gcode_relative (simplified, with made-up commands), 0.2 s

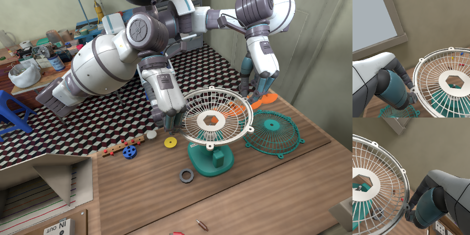R 821 -134 1067, 5 -21 -98, 100 4 4, 0, tips 22 44 152, 25 67 154, 9 56 78. L 811 129 1068, 5 -26 -97, -100 -4 -4, 2, tips 21 -44 153, 24 -76 155, 9 -56 79. Base. Camera 1143 -180 1454, -67 14 -73, 35 93 -13

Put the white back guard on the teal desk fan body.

T1 G91 G1 X0.6 Y0.9 Z-26.2
T2 G91 G1 X0.0 Y0.9 Z-26.1 A0.0 B0.0 C0.0 S0.0
